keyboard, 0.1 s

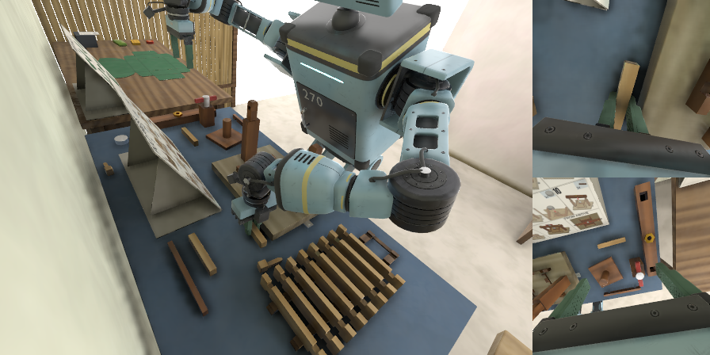R -261 269 907, 0 100 0, -59 0 80, 110. L 22 553 423, 1 100 0, 83 0 55, 17. Base. Camera 567, 7 65 76, 99 -11 0

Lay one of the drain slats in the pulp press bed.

L> x17
